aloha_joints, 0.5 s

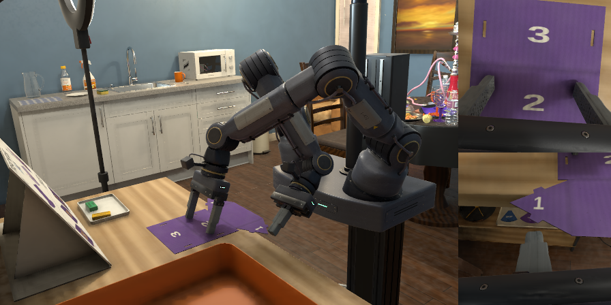R joints -39 65 19 117 59 -70 145, 412 113 -17, 81 11 -57, 13 -99 0, 0. L joints -11 53 23 89 113 -49 69, 565 4 16, 38 0 -92, -1 -100 0, 100. Torso joints 480. Base. Camera 1004 839 473, -52 -81 -28, -83 56 -6
[-0.185, 0.921, 0.405, 1.546, 1.965, -0.854, 1.203, 0.91, -0.676, 1.135, 0.332, 2.041, 1.023, -1.214, 2.531, 0.00, 0.480, 0.000, 0.000, 0.000]

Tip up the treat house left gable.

[-0.183, 0.927, 0.403, 1.549, 1.965, -0.852, 1.203, 0.91, -0.655, 1.043, 0.349, 1.999, 1.084, -1.145, 2.405, 0.00, 0.480, 0.000, 0.000, 0.000]
